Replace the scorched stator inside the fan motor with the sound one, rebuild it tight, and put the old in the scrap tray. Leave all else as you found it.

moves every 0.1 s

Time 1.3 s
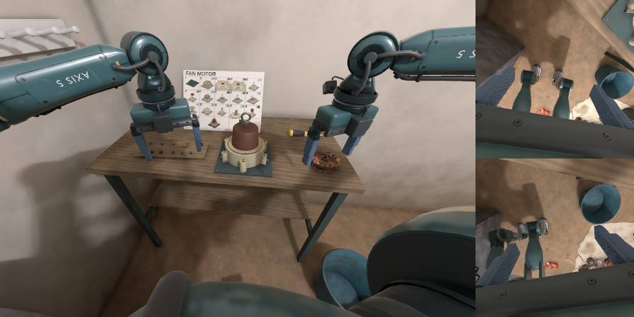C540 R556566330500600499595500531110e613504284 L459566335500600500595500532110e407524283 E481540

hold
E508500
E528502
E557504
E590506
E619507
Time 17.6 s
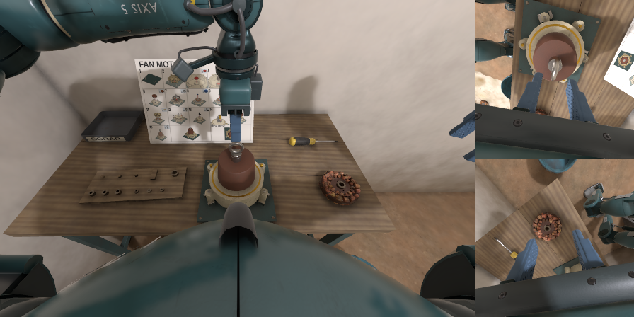C550 R597552302499600500466500406052e634531244 L498563323500600499499501600036e425512308 E500550

hold
L500500500
hold
L500507500500497500500
L501518500500491500500
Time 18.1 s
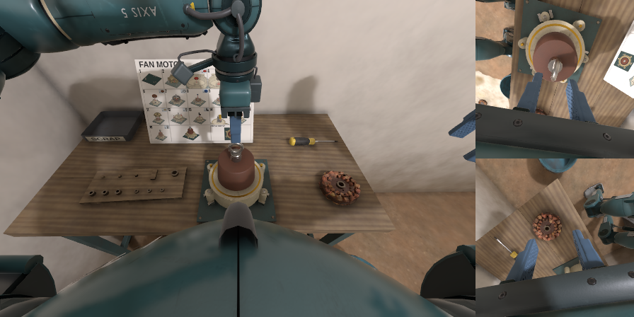C550 R597552302499600500466500406052e634531244 L498565323500600500496500600036e425512309 E500550

L501526501500490500500
L501526501500494500500
L500524500
L500522500
L500517500
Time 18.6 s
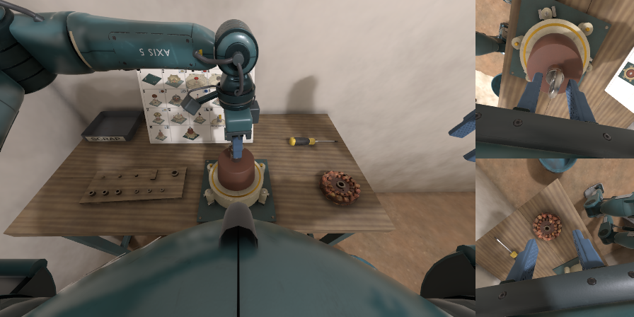C550 R597552302499600500466500406052e634531244 L498577323500600500488500599036e425518310 E500550

L500509500
hold
hold
L500499500500500500464
hold
hold
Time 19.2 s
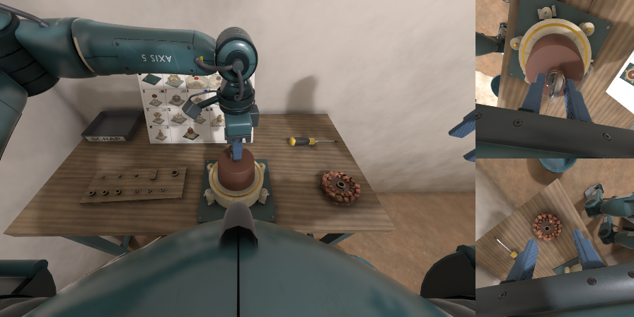C550 R597552302499600500466500406052e634531244 L498579323500600500488500599024e425519310 E500550

hold
hold
hold
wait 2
L500503500
L500508500
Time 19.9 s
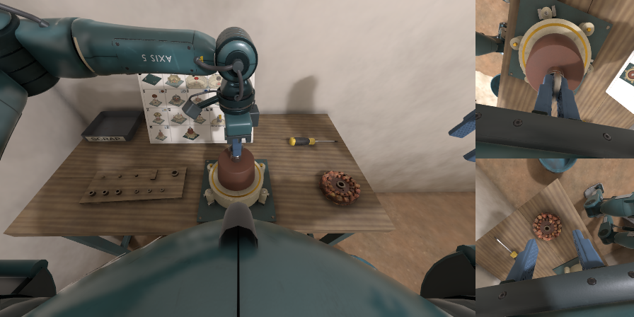C550 R597552302499600500466500406052e634531244 L498579323500600500488500599009e425519311 E500550

L500511500
hold
hold
L500517500
L500521500500498500500
L499522501500487500500
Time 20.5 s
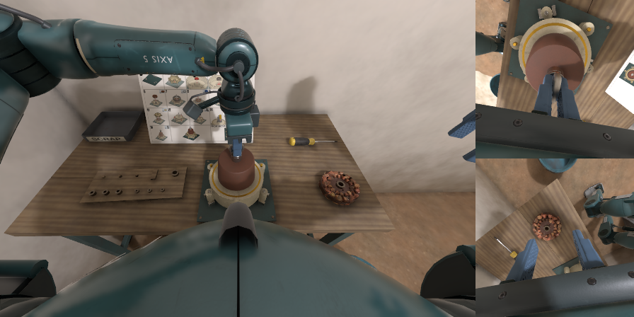C550 R597552302500600500466500406052e634532245 L499579323500600500487500599009e425519311 E500550

L499522501499474500500
L499521501499466500500
L499521500499465500500
L499521500499465500500e502503501
L499520500499463500500e500500500
